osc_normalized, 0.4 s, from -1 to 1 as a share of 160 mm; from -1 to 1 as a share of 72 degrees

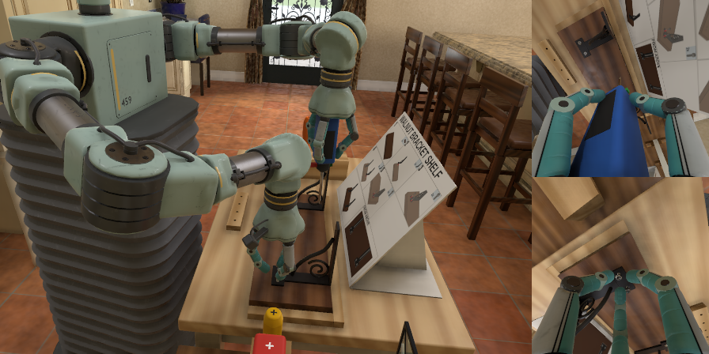R 492 -164 72, 0 0 -100, -67 74 -1, 22, tips 0 -19 146, 16 9 146, -16 9 146. L 540 35 244, 0 1 -100, 94 33 0, 39, tips 0 23 145, 28 -17 145, -23 -15 145. Base. Camera 623 -743 589, -24 85 -47, 96 29 4

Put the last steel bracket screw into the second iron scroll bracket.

[-0.352, -0.337, 0.181, 0.000, 0.000, 0.000, 0.66, 0.000, 0.000, 0.000, 0.000, 0.000, 0.000, 0.000, 0.000, 0.000, -0.162, -0.543, -0.098, -0.003, -0.002, -0.149, 0.66, 0.000, 0.000, 0.000, 0.000, 0.000, 0.000, 0.000, 0.000, 0.000, 0.000, 0.000, 0.000]
